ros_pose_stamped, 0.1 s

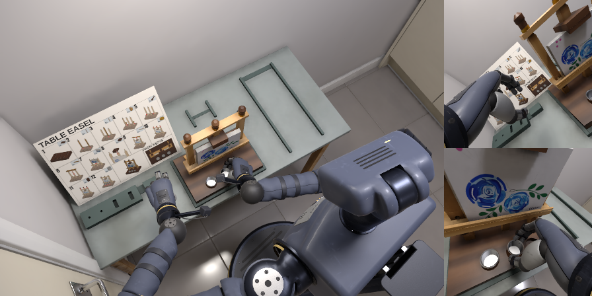R 428 2 69, 34 25 -91, 59 -81 0, 32, tips 15 22 124, 24 69 125, 6 69 125, -10 43 56, -22 42 51. L 485 213 207, 35 -14 -93, -86 35 -37, 38, tips 15 -20 124, 23 -73 126, 6 -73 125, -10 -41 66, -22 -40 59. Base. Camera 105 339 1405, 28 -27 -92, -67 -74 1
right_pose: {position: {x: 0.4277, y: 0.0020, z: 0.0686}, orientation: {x: -0.928, y: -0.303, z: -0.205, w: 0.067}}
right_gripper: {position: 0.0321}
right_thumb: {thumb_x: 0.0147, thumb_y: 0.0222, thumb_z: 0.1241}
right_index: {index_x: 0.0239, index_y: 0.0693, index_z: 0.1252}
right_middle: {middle_x: 0.0062, middle_y: 0.0694, middle_z: 0.1246}
right_ring: {ring_x: -0.0100, ring_y: 0.0427, ring_z: 0.0560}
right_little: {little_x: -0.0217, little_y: 0.0416, little_z: 0.0508}
left_pose: {position: {x: 0.4848, y: 0.2130, z: 0.2074}, orientation: {x: -0.548, y: 0.815, z: -0.156, w: 0.108}}
left_gripper: {position: 0.0384}
left_thumb: {thumb_x: 0.0149, thumb_y: -0.0200, thumb_z: 0.1244}
left_index: {index_x: 0.0233, index_y: -0.0733, index_z: 0.1255}
left_middle: {middle_x: 0.0065, middle_y: -0.0734, middle_z: 0.1252}
left_ring: {ring_x: -0.0099, ring_y: -0.0406, ring_z: 0.0657}
left_little: {little_x: -0.0216, little_y: -0.0395, little_z: 0.0593}
base: {forward: 0.0000, left: 0.0000, turn_left: 0.000}

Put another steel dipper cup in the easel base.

right_pose: {position: {x: 0.4279, y: 0.0021, z: 0.0601}, orientation: {x: -0.928, y: -0.303, z: -0.205, w: 0.067}}
right_gripper: {position: 0.0172}
right_thumb: {thumb_x: 0.0167, thumb_y: 0.0431, thumb_z: 0.1184}
right_index: {index_x: 0.0228, index_y: 0.0587, index_z: 0.1226}
right_middle: {middle_x: 0.0055, middle_y: 0.0608, middle_z: 0.1213}
right_ring: {ring_x: -0.0102, ring_y: 0.0425, ring_z: 0.0558}
right_little: {little_x: -0.0211, little_y: 0.0407, little_z: 0.0514}
left_pose: {position: {x: 0.4848, y: 0.2129, z: 0.2075}, orientation: {x: -0.548, y: 0.815, z: -0.156, w: 0.108}}
left_gripper: {position: 0.0388}
left_ring: {ring_x: -0.0099, ring_y: -0.0408, ring_z: 0.0652}
left_little: {little_x: -0.0216, little_y: -0.0397, little_z: 0.0589}
